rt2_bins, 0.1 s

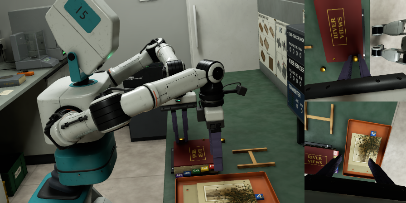R 504 -292 102, 0 0 -100, 1 -100 0, 96. L 399 -7 54, 0 0 -100, -100 -9 0, 21. Camera 443 -1336 608, -10 95 -29, 99 7 -11

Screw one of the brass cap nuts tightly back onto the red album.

0 128 128 128 128 128 128 64 128 128 128 128 128 82 255
